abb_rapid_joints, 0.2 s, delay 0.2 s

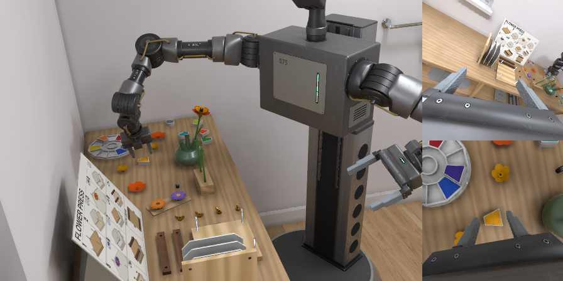R joints 98 47 -131 86 -79 6 67, 444 -523 49, -29 -26 -92, -84 52 12, 59. L joints -40 63 68 137 -58 11 -76, 394 419 296, 74 -51 -44, -45 -86 24, 110. Torso joints 673. Base. Camera 1270 925 962, -56 -68 -47, -75 66 -6
T_ROB_R: MoveAbsJ [98.3,47.5,-131.1,86.0,-78.7,6.1,66.6], vmax, fine, tool0;
T_ROB_R: g_MoveTo 59.1;
T_ROB_L: MoveAbsJ [-39.8,63.1,67.9,137.3,-57.6,11.3,-76.4], vmax, fine, tool0;
T_ROB_L: g_MoveTo 110.0;
Set_torso [672.8];
Set_base [0.0,0.0,0.0];

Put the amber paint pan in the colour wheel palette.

T_ROB_R: MoveAbsJ [98.1,47.6,-131.0,86.0,-78.4,6.0,66.5], vmax, fine, tool0;
Set_base [0.2,0.0,0.0];
